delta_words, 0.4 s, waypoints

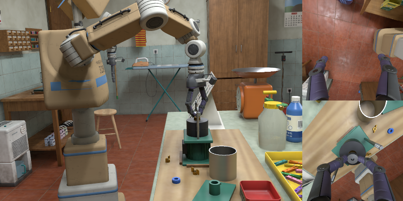R 160 270 1115, 0 100 0, -75 0 -66, 22, tips 0 -20 146, 0 19 146. L -270 239 2062, 0 100 0, 15 0 -99, 126, tips 0 75 146, 0 -74 147. Base. Camera 470, -1 19 98, 100 5 0

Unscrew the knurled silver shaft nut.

R up 1 away 1 cw 5 open 8t500495500i500504500 L right 0 B500500500
